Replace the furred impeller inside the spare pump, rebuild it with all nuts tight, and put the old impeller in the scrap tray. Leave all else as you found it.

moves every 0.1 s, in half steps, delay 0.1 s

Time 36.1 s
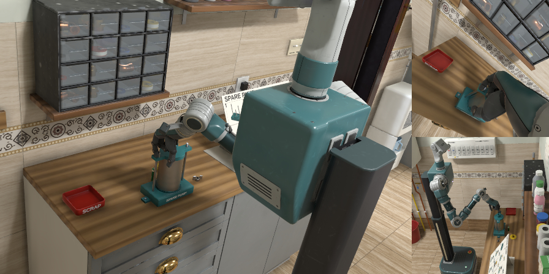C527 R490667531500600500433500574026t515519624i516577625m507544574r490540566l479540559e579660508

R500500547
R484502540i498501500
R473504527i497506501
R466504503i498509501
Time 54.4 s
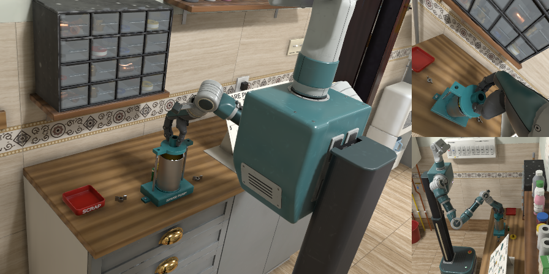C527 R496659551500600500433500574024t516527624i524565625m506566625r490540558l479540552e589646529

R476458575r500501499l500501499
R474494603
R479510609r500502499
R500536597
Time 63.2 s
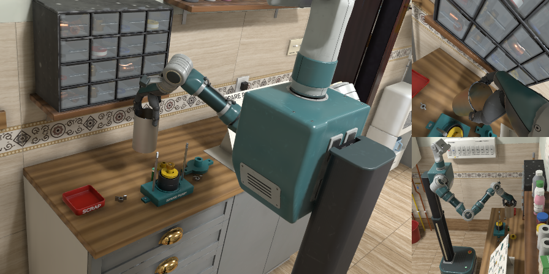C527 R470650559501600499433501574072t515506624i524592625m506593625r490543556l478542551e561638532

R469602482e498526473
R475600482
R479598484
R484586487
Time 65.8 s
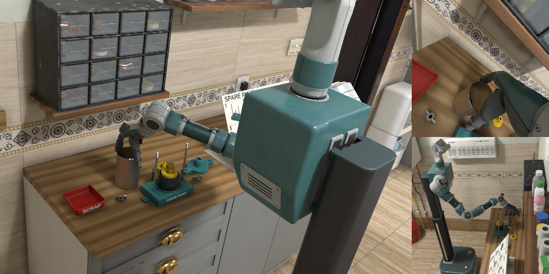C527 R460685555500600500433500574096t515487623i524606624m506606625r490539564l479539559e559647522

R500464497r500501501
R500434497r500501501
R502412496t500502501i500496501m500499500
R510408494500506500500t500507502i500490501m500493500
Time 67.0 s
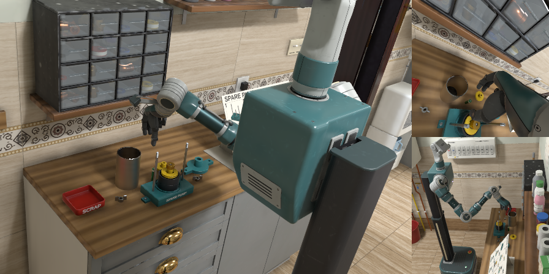C527 R478662553499600500466500594049t515513625i524576626m506578626r490540566l479539559e563647523

R559502490500540497500t500504500i500499500
R556502489500540497500t500503499i499494499m500497499
R553504489499538498500t500500499i500498500m500498500e514512491
R545516491500530500500t500503500i500498500m500498500
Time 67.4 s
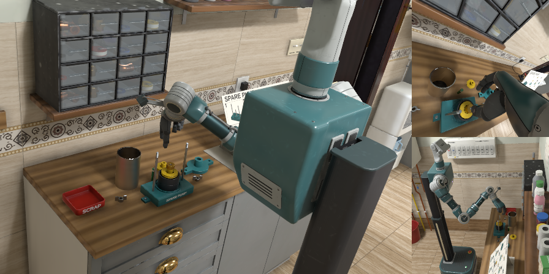C527 R490662551499600500492500600037t515520624i524571625m506573625r490540566l479539559e566650520

R536530493502520499500t501512498i500495499m500495499r500500498l500500498
R520546496502512499500t500502500i500501500m500499500r500500501l501500500
R507558496i500502500r500500501l500500501
R500566497
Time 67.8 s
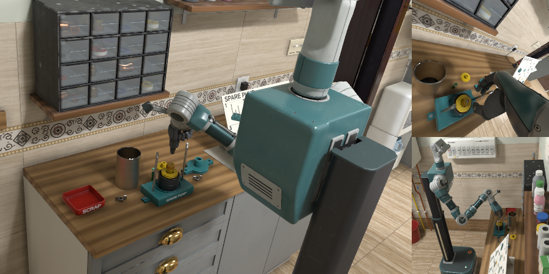C527 R496669550500600500506500600029t515526623i524569625m506570625r490540565l479539559e571653518

R499566496t500498501
R500558497
R500548497
R500532497
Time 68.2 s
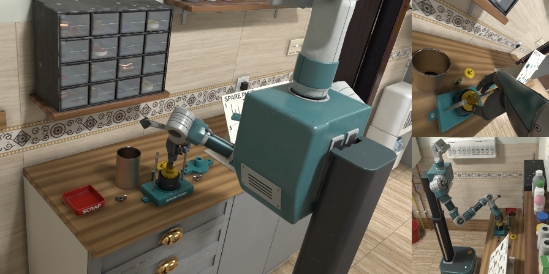C527 R496682550500600500506500600034t515522624i524571625m506571625r490540566l478539560e574656514

hold
hold
Rt500503500i500499500m500498500
Rt500506500i500493500m500495500
Ri500490500
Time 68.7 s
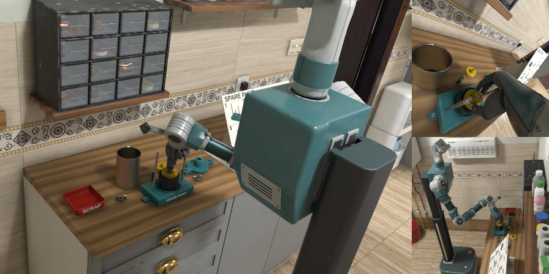C527 R496685550500600500506500600031t515524625i524571625m506570625r490540566l478539560e575657512

Rt500505500i500495500m500495500
Rt500505500i500501500m500495500
Rt500503499i499497499m500499499
Rt501511497i499492498m500496498r500500498l501500498
Rt502516494i498489497m500493496r500500497
Rl501500497
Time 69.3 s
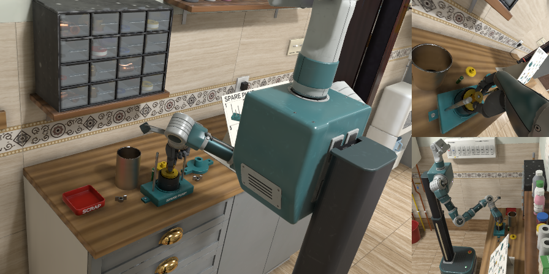C527 R496685550500600500506500600020t515530624i524565625m506564625r490540565l479539559e575657512

Rt502515495i499489497m499493497r500500497
Ri499489497m499493498r500500497l501500497
Rr500500497
Rr500500497l500500498
Rr500500497l500500498
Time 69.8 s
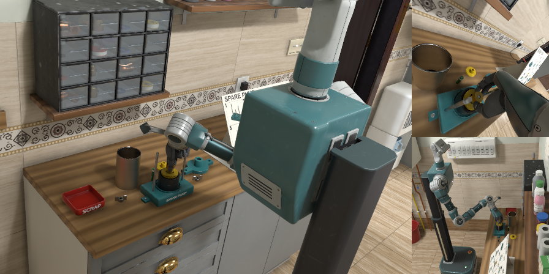C527 R496685550500600500506500600018t515530624i524564625m506563625r491540561l480539555e575657512

R500498497500492500500
R500498497499474498500r499501498l500501498e525492518
R500498497499458498500
R500498497500450500500
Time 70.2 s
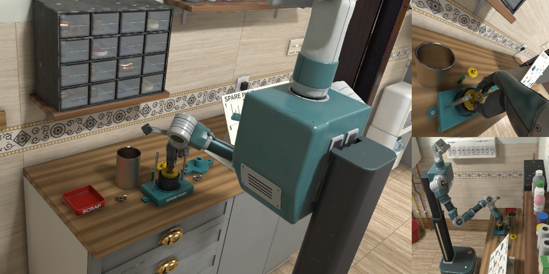C527 R496685550500600500495500600018t516530624i524564625m506563625r490540558l479540553e577657514

R499498496500444500500m500495498r500501499l500501499
R499498496500430500500
R499500496500416500500t501518495i498488497m500494498r500501499l500501499e571462550
R499500496500410500500t501517495i498489497r500501499
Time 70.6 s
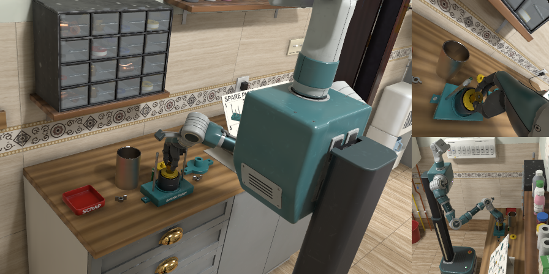C527 R496685551500600500453500588018t516530624i524564625m506563625r490541557l478541552e587654519

R499500496499410498500t501518494
R497500497497410500500t502520494i498487496m500492497r500502499
R497500497497410500500t502522492i498486495m500491496
R499500496498410501500t503520493i498487496m500492496
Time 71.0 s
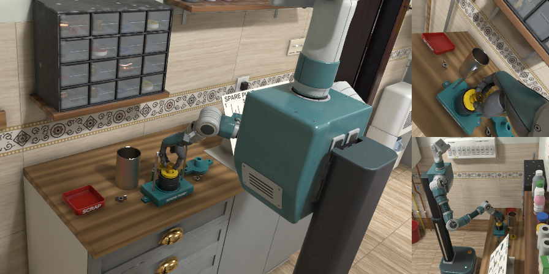C527 R496685551500600500410500544018t514530624i524564625m506563625r490543556l478542551e599644530

R499500496500410500500t503523492i498487496
R499500496500410500500m500492497
R498500494500422500500t502514496i499492498m500495498
R498500494498452501500t500502500i500499500m500499500
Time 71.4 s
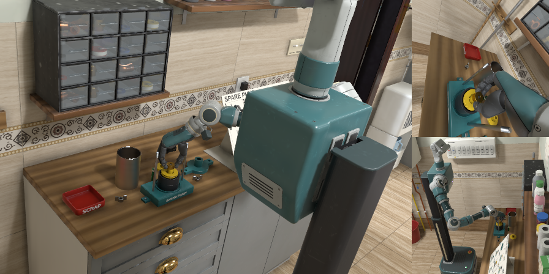C527 R495685551500600501401500484018t514530624i523563625m506562624r490543555l478542551e599634538

Rt500499500i500501500m500501500
Rt500499500i500502500m500502500
Rt500499499i500503500m500503500
Rt500499499i500503500m500503500
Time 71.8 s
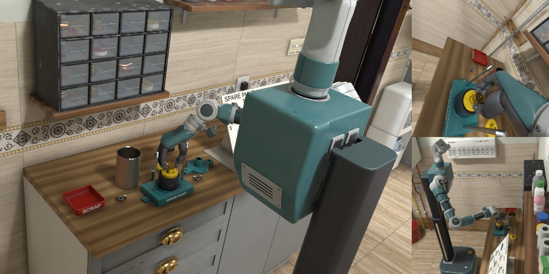C527 R495685551499600500404499470023t514527625i523565625m506564624r490543555l478542551e597632540

Rt501497500i500505500m500505501r500498502l500499502
Rt501497500r500499504l501498503
Rm500504500r500498507l501498505
Rl500499504
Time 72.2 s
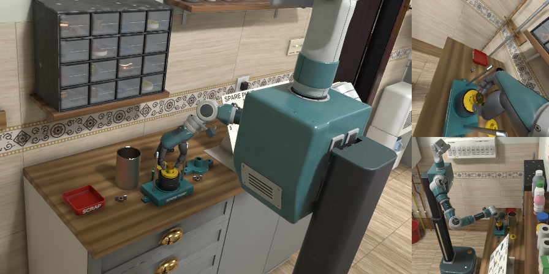C527 R495685550499600500404499471031t515524624i523570625m506569625r490542558l478540553e597632540

R500500497502512499500t500497500i500504500m501505500r500500504
R502500496502538499500t500496500r500500502l500500502
R502500493500562500500r500500502
R502498493498574501500l501500502
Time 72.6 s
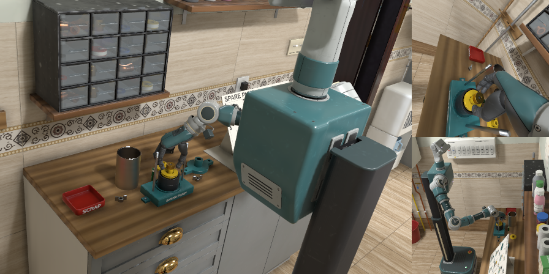C527 R495685550500600500401500486038t515520624i523574625m507573625r490541564l478539557e598633539

R500498494501576502500r500500502
R497500497501576502500r500499501
R496500495501564502500r500499501l500500501
R497498497500538500500
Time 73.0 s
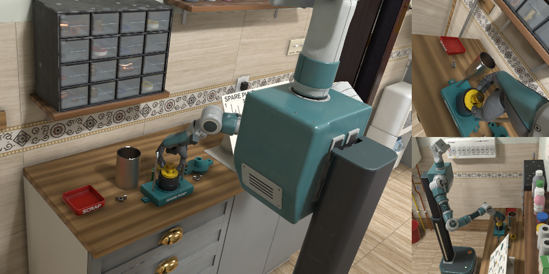C527 R495685550499600500407500537040t515519624i523574625m507574625r490541566l479539559e601638534

R500498497
hold
hold
hold
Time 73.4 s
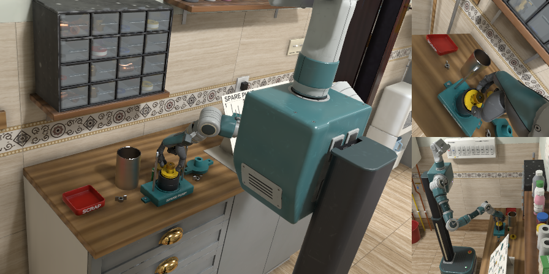C527 R495685550500600500412500547040t515519624i523574625m507574625r490540566l479539560e600641532

R487504506
R476506515
R479506518
R491502518
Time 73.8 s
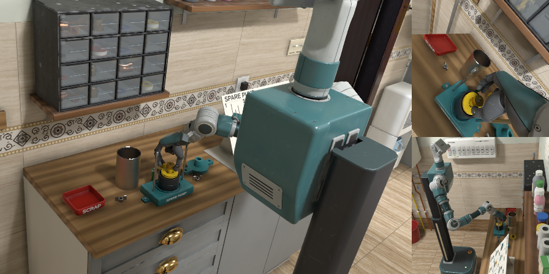C527 R493686552500600500412500547043t514516624i523574625m507574625r490540566l479539560e597642532

R494498518t501505500
R490498519t500507500
R482498513t500509500
R477498506t501511499
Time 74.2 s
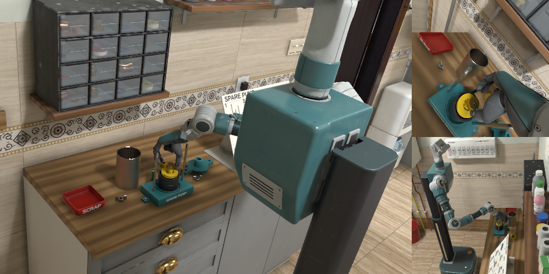C527 R492686556500600500412500547046t514512625i523574625m507574625r490540566l479539560e596641533

R475496498t503512499
R474496491t505512499
R476496481t508511499
R482498476t510508500
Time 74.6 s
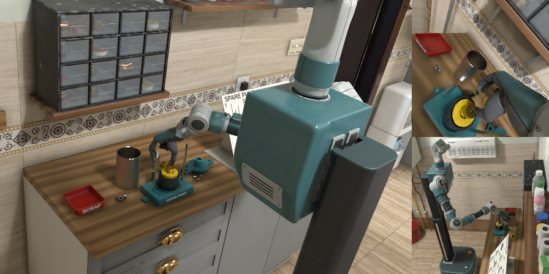C527 R488686558500600500412500547038t508521623i523574625m507574625r490540566l479539560e592641533

R491498468t511503501
R503500469t510497501
R514502473t507493502
R521504482t503490501
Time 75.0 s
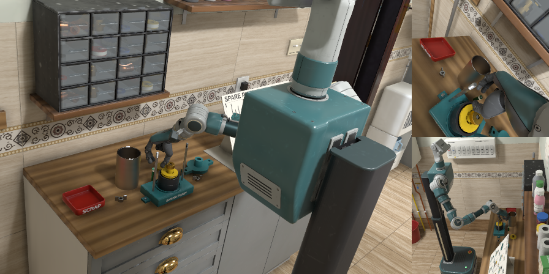C527 R486685553500600500411500546029t519530623i523574625m507574625r490540566l479539560e590642533

R525502489t500490501
R524500498t496490501
R522500505t495492501
R519500510t493494500
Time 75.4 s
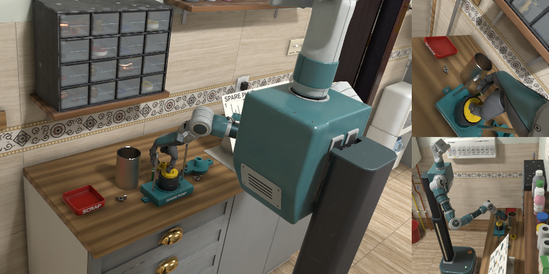C527 R490686551500600500412500547039t523520624i523574625m507574625r490540566l479539560e594643532

R513498515t492497500
R505498519t491500500
R498498520t492502500
R489498517t495505499
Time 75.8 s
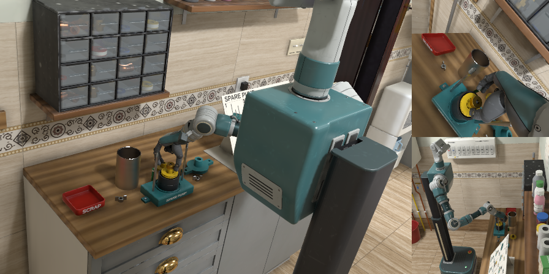C527 R493686554500600500412500547046t514513625i523574625m507574625r490540566l479539560e597642532

R482498510t498506499
R477496504t500507499
R477498498t503506500
R477496491t505507500
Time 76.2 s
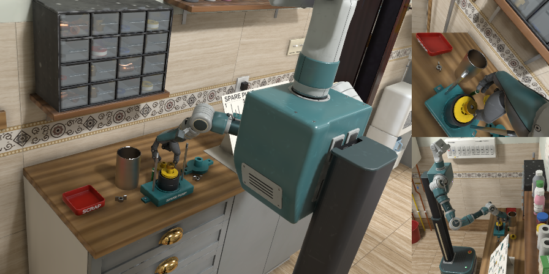C527 R490686557500600500412500547044t508515624i523574625m507574625r490540566l479539560e594641533

R479498484t507507500
R482498476t510507500
R490500469t512506501
R499500464t514502501
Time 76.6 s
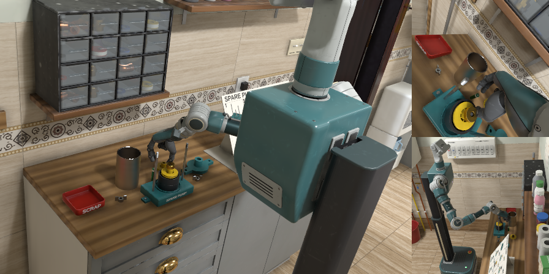C527 R486685557500600500411500546034t507525623i523574625m507574625r490540566l479539560e590642533

R511504467t514496502
R521506475t510490502
R527504488t504489501
R526500497t498492501
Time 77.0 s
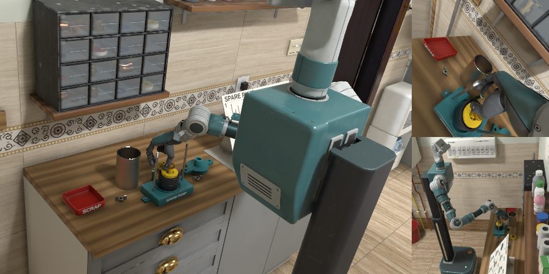C527 R488686551500600500411500546035t522524624i523574625m507574625r490540566l479539560e591643532

R522500505t494496500
R518500509t492496500
R513500515t490497500
R507500520t489499500
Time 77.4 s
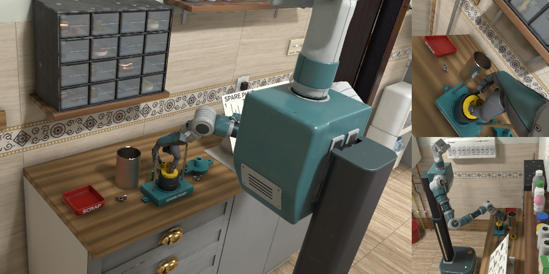C527 R492686552500600500412500547042t522517625i523574625m507574625r490540566l479539560e596642532

R498498523t490502499
R490496519t492505499
R482496513t496507499
R477498504t499506500
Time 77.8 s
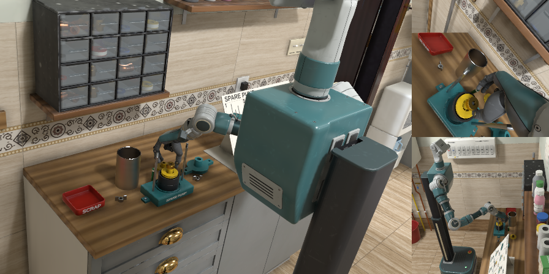C527 R492686556500600500412500547043t510516624i523574625m507574625r490540566l479539560e596641533

R477498498t502506500
R477498491t505506500
R480500483t507504500
R486500478t508502500
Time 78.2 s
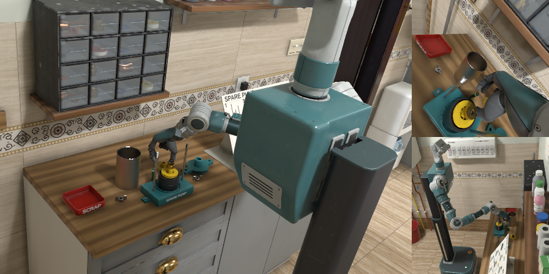C527 R487685557500600500412500547038t508521624i523574625m507574625r490540566l479539560e591642533

R494500471t510500501
R503500469t510497501
R512504471t510493502
R520506478t507489502
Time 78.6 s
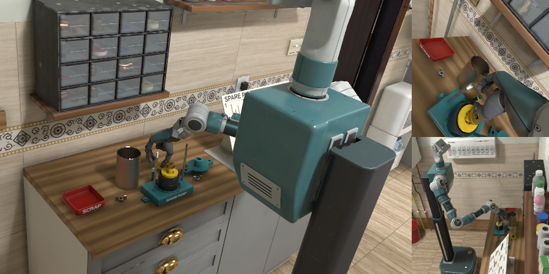C527 R485685553500600500411500546030t516529623i523574625m507574625r490540566l479539560e590642532

R527506488t503488502
R529502497t498488501
R525500505t496492501
R518500509t494495500
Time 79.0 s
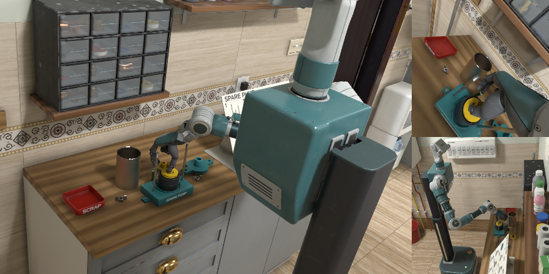C527 R490685551500600500412500547042t522517625i523574625m507574625r490540566l479539560e594643531

R510500512t493499500
R504500515t495502499
R497498518t496504499
R490496516t496506499
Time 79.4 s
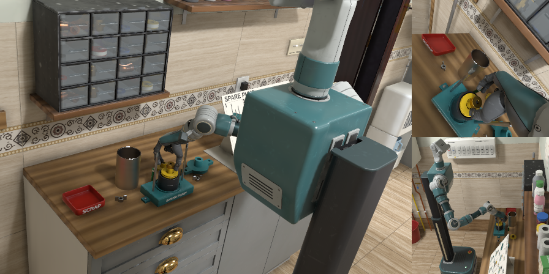C527 R493686554500600500412500547046t516512625i523574625m507574625r490540566l479539560e596642532

R483496511t498506500
R478498505t500508500
R475498498t502509500
R474498491t504510500
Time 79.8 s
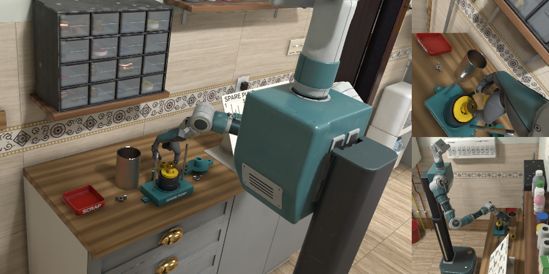C527 R490686557500600500412500547046t510513624i523574625m507574625r490540566l479539560e594641533

R477498482t506510500
R482498476t509510500
R491500468t511506500
R499502464t512501500
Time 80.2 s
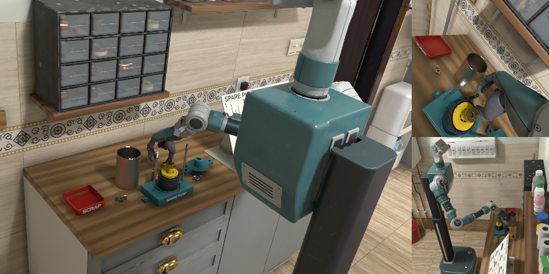C527 R486685556500600500411500546032t508527623i523574625m507574625r490540566l479539560e590642533

R513504468t511495501
R521504475t508490502
R525504487t503488502
R526504494t499488501
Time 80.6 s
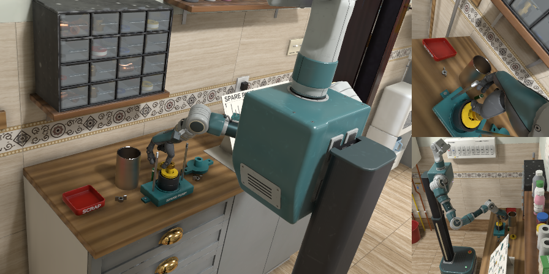C527 R487685551500600500411500546031t523528623i523574625m507574625r490540566l479539560e591643532

R524504504t496489501
R521500506t494492500
R523498496t492496500
R528498487t491499500
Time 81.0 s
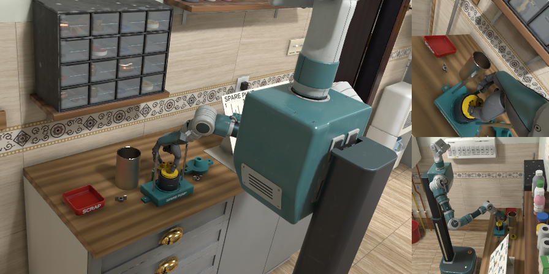C527 R492685552500600500412500547044t521515624i523574625m507574625r490540566l479539560e596643531

R520500483t495503500
Rt499504500
R500498494t501504500
hold
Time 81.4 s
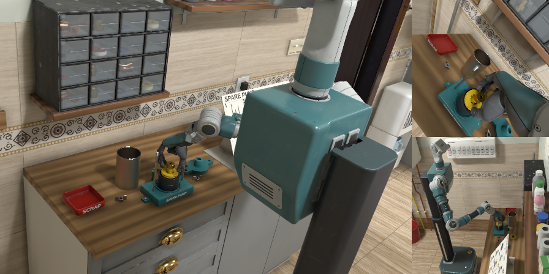C527 R495685550500600500412500547042t514517624i523574625m507574625r490540566l479539560e600642531

hold
R488500507t500501500
R477502516
R480502520
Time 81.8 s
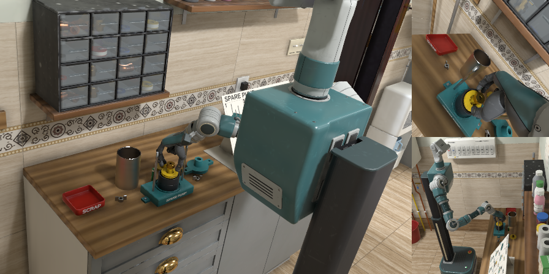C527 R494685551500600500412500547040t515519624i523574625m507574625r490540566l479539560e599642531

R491500518
R495498519
R490498519t499507499
R483498514t499509499
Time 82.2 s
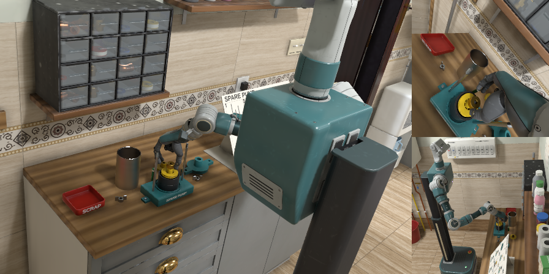C527 R492685555500600500412500547046t516513625i523574625m507574625r490540566l479539560e596642532

R477498506t499511499
R475498498t502511499
R474498491t504511499e480498504
R479496484t507509500
